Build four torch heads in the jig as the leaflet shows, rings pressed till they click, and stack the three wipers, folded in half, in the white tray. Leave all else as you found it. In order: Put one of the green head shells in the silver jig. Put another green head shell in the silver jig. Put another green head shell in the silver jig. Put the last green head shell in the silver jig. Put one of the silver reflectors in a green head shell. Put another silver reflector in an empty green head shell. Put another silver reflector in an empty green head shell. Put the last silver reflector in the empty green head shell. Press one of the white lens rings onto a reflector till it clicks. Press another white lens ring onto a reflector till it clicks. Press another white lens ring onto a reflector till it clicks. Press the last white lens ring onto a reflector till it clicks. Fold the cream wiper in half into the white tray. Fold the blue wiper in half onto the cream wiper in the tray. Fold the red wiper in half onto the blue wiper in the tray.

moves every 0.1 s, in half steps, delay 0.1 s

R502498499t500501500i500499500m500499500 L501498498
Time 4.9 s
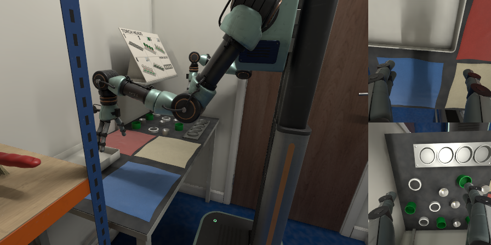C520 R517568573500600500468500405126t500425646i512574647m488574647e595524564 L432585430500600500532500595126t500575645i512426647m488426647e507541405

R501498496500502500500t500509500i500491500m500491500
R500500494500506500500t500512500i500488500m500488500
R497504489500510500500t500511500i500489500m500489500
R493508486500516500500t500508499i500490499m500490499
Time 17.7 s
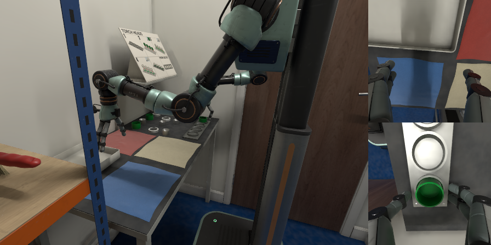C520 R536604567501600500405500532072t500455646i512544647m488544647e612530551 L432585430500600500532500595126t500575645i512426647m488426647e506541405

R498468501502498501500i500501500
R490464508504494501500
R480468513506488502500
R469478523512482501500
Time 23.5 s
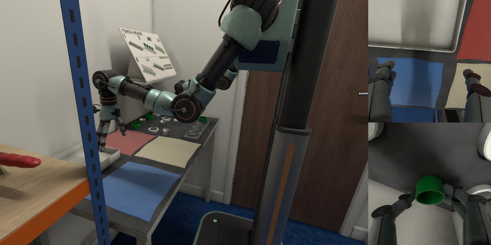C520 R485609612479588542410500456049t500466646i512533647m488532647e563538545 L432585430500600500532500595126t500575645i512426647m488426647e507541405

Rt500515496i500490498m500491498
Ri500490498m500490498
Rt500514497i500489498m500489498
R503494497
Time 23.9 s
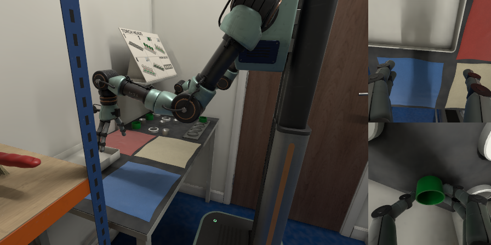C520 R485609612479588542410500456046t500468645i512532647m488531647e563538545 L432585430500600500532500595126t500575645i512426647m488426647e507541405

R504488493
R507480488
R512474480
R521466468500504500500
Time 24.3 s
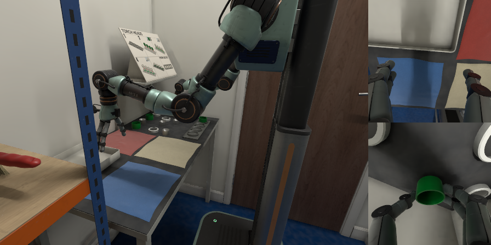C520 R486606610479588542410500456046t500468645i512532647m488531647e565539545 L432585430500600500532500595126t500575645i512426647m488426647e507541405

R528462456500508500500
R533464445500510500500
R538466436500514500500
R541474430501520498500
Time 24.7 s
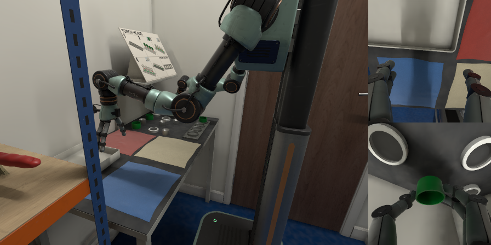C520 R493599600482588544408500462046t500468645i512532647m488531647e575542542 L432585430500600500532500595126t500575645i512426647m488426647e507541405

R542482428501524498500
R544488427500528500500
R543494431500530500500
R544498427500532500500
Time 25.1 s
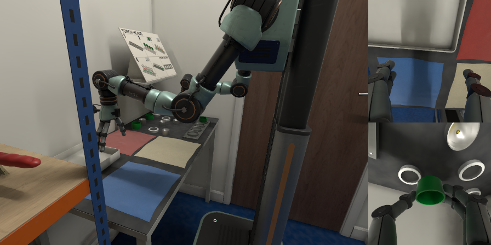C520 R502595585490588546402500480046t500468645i512532647m488531647e583546534 L432585430500600500532500595126t500575645i512426647m488426647e506541405

R544498429500530500500
R544498427501532498500
R544498427501532498500
R544498427498532499500
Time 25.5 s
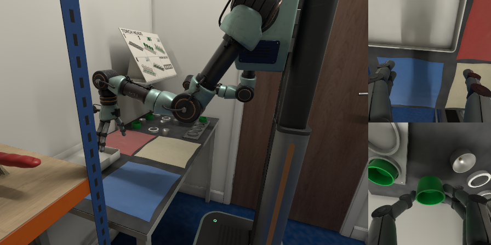C520 R512595569502588547400500504046t500468645i512532647m488531647e587550521 L432585430500600500532500595126t500575645i512426647m488426647e506541405

R545498431500532500500
R542502437500528500500
R540506444500524500500
R538510458501518498500
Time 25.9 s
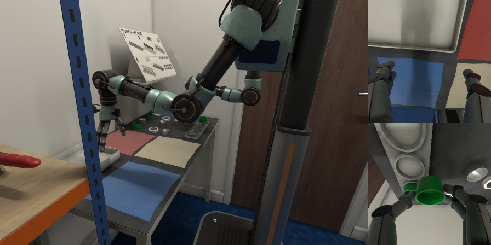C520 R521596555511588546403499525046t500468645i512532647m488531647e590552505 L432585430500600500532500595126t500575645i512426647m488426647e506541405

R535514470501512498500
R528518481
R522518489
R516512494
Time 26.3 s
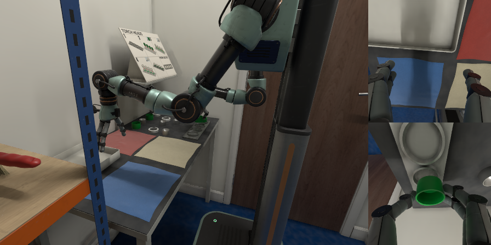C520 R528599549515588545405500532046t500468645i512532647m488531647e594551496 L432585430500600500532500595126t500575645i512426647m488426647e506541405

R511506497
hold
hold
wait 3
R502500501
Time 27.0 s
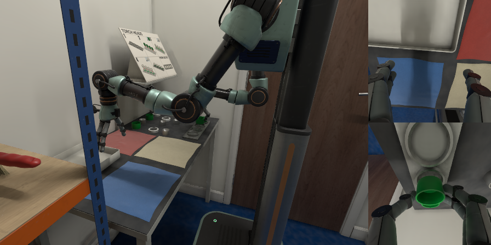C520 R530600549515588545405500532046t500468645i512532647m488531647e596550496 L432585430500600500532500595126t500575645i512426647m488426647e506541405

hold
hold
R500498500
hold
hold
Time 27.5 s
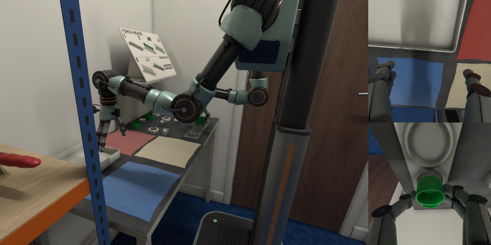C520 R530601549515588545405500532046t500468645i512532647m488531647e596550496 L432585430500600500532500595126t500575645i512426647m488426647e506541405

R502500501
R502502501
R502506501
R502510501
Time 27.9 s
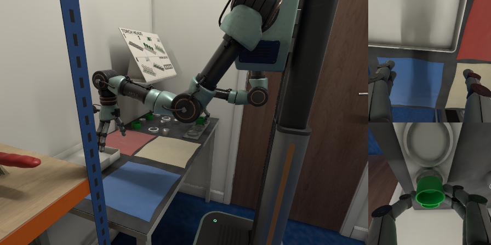C520 R530601549515588545405500532046t500468645i512532647m488531647e596551496 L432585430500600500532500595126t500575645i512426647m488426647e506541405

R502512501
R502514501
R502512499
R501508498
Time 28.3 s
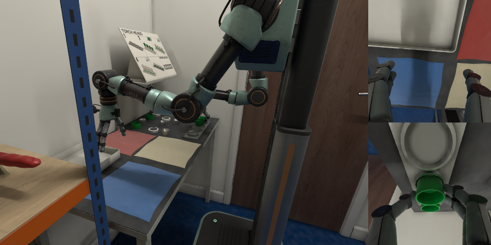C520 R530604549516588545405500532046t500468645i512532647m488531647e596551497 L432585430500600500532500595126t500575645i512426647m488426647e506541405

R501506498
R502504501
hold
hold
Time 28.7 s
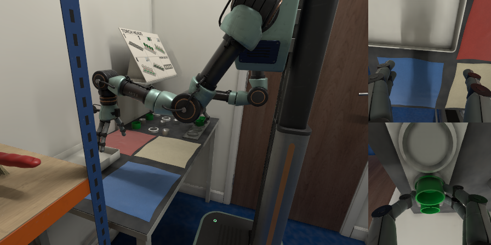C520 R530605549515588545405500532046t500468645i512532646m488531647e596551497 L432585430500600500532500595126t500575645i512426647m488426647e506541405

Rt500507499i500494499m500494499
Rt500501500i500499500m500500501
Rt500499500i500502500m500502500
Rt500498500i500503500m500503500
Rt500497499i500505500m500504499
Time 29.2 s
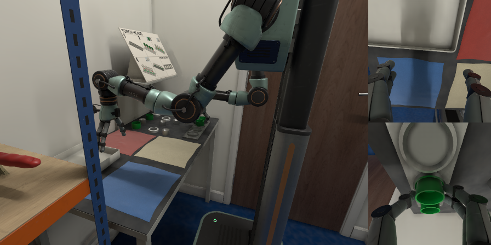C520 R530605549515588545405500532049t500466646i512532646m488532647e596551497 L432585430500600500532500595126t500575645i512426647m488426647e506541405

Rt500492499i500509500m500508499
Rt500488500i500511500m500511500
Rt500490500
Ri500505500
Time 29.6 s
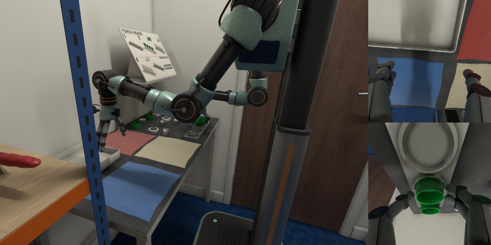C520 R530606549515588545405500532063t500460645i512540646m488539646e596551497 L432585430500600500532500595126t500575645i512426647m488426647e506541405

Rt500498500
hold
hold
R501492498498500501500
R501484496495500503500
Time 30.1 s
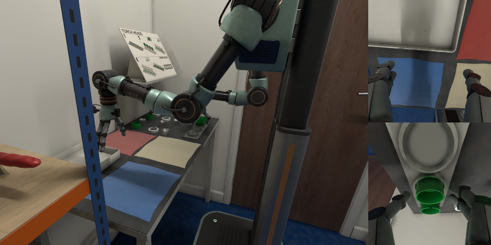C520 R530606549515588545405500532074t500454645i512545646m488545647e596551497 L432585430500600500532500595126t500575645i512426647m488426647e506541405

R501474496493500502500
R499466498491502504500
R494464500488506507500
R489464503485510508500
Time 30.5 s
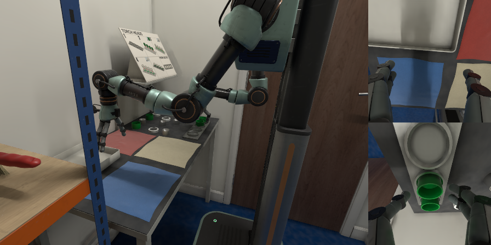C520 R529601549514591540405500533074t500454645i512545646m488545647e597551499 L432585430500600500532500595126t500575645i512426647m488426647e506541405

R481472507485516508500
R476480512487522511500
R473488516486526513500
R473492516486526515500
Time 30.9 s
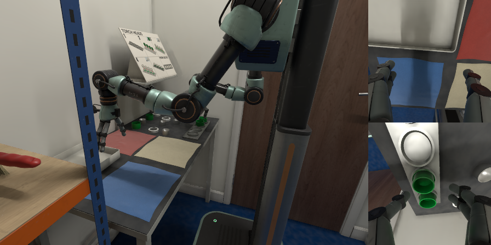C520 R525595550511595529410497544074t500454645i512545646m488545647e595551511 L432585430500600500532500595126t500575645i512426647m488426647e506541405

R471492517488526515500
R471494517488526513500
R471494515486526513500
R471492515486526515500
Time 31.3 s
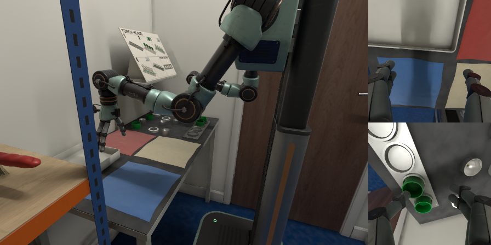C520 R519594553506598518421493561074t500454645i512545646m488545647e591549523 L432585430500600500532500595126t500575645i512426647m488426647e506541405

R471492515488526515500
R473494516488526515500
R471492515488526515500
R471492515488526513500
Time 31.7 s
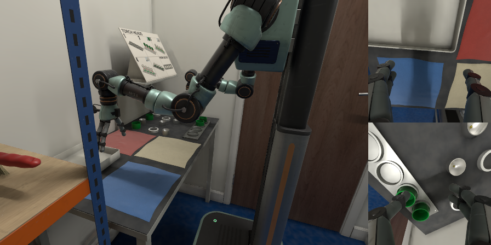C520 R512593557498600508436493576074t500454645i512545646m488545647e590546533 L432585430500600500532500595126t500575645i512426647m488426647e506541405

R471492515488526513500
R471494515486526515500
R473494516486526515500
R473492516488526513500
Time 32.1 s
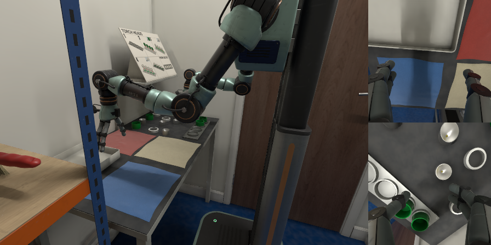C520 R505592560488599499453495588074t500454645i512545646m488545647e588543540 L432585430500600500532500595126t500575645i512426647m488426647e506541405

R471494515490528514500
R469498514493528517500
R467502514495526517500
R467504514497526518500
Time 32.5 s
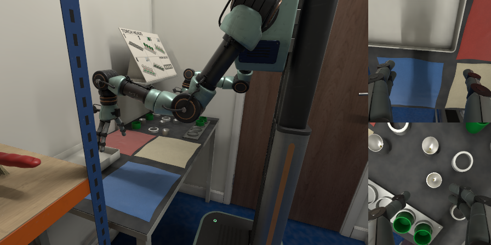C520 R498591563477597495472498596074t500454645i512545646m488545647e587541544 L432585430500600500532500595126t500575645i512426647m488426647e506541405

R466504512499526518500
R464506511501526519500
R465508513501526519500
R465508513501526519500
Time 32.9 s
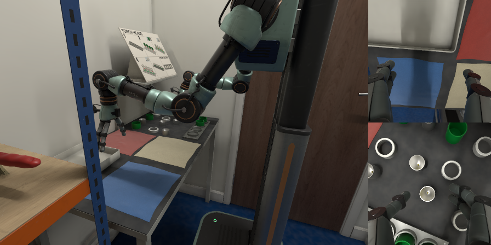C520 R489593567464593499492498600074t500454645i512545646m488545647e587542542 L432585430500600500532500595126t500575645i512426647m488426647e506541405

R463508513503528519500
R463506513503528519500
R463506513501528519500
R464508511502526517500
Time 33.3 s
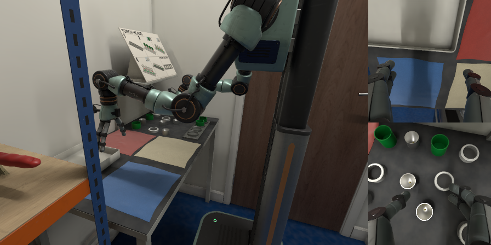C520 R481595570452587509513497599074t500454645i512545646m488545647e584544538 L432585430500600500532500595126t500575645i512426647m488426647e506541405

R461510512502524517500
R463510513502520515500
R461514514501516511500
R459518514500512506500
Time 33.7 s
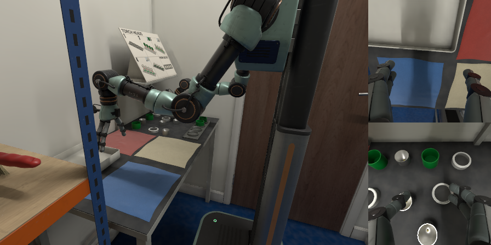C520 R472597573444581518531499595074t500454645i512545646m488545647e579546534 L432585430500600500532500595126t500575645i512426647m488426647e506541405

R457518515
R457520513
R461516512
R471512509
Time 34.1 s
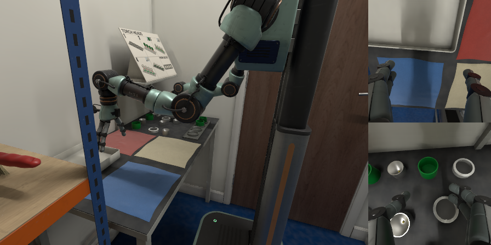C520 R462602577443579521536500593074t500454645i512545646m488545647e568546532 L432585430500600500532500595126t500575645i512426647m488426647e506541405

R481508507
R489504503
hold
R501498498
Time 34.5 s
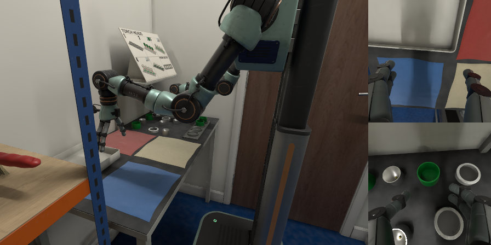C520 R457604579443579521535500594074t500454645i512545646m488545647e562544532 L432585430500600500532500595126t500575645i512426647m488426647e507541405

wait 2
R498500499
R493502502
R488504505
R481506507
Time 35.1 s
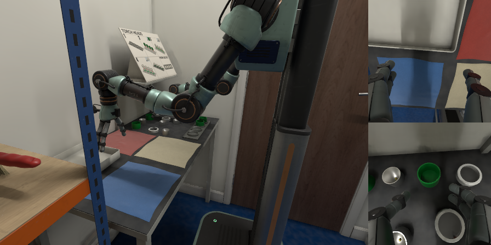C520 R456605579443579521536500593074t500454645i512545646m488545647e561543532 L432585430500600500532500595126t500575645i512426647m488426647e507541405

R475508510
R470508511
R473508509
R475508508
